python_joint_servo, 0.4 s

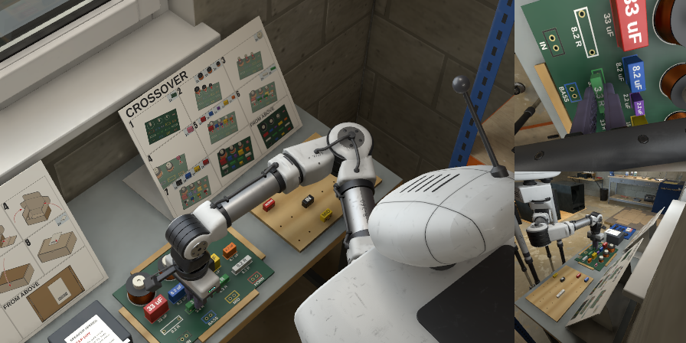R joints 40 96 -88 130 96 -88 -6, 569 159 801, 0 0 -100, 99 11 0, 11. Torso joints 518. Base. Camera -130 546 2180, 50 -39 -77, -61 -79 0
arm.servo_j([0.693, 1.670, -1.539, 2.274, 1.671, -1.529, -0.102])
arm.gripper.move(0.011)
torso.move(0.518)
base.move(0.000, 0.000, 0.000)

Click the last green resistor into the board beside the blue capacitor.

arm.servo_j([0.694, 1.662, -1.552, 2.272, 1.657, -1.525, -0.114])
arm.gripper.move(0.000)
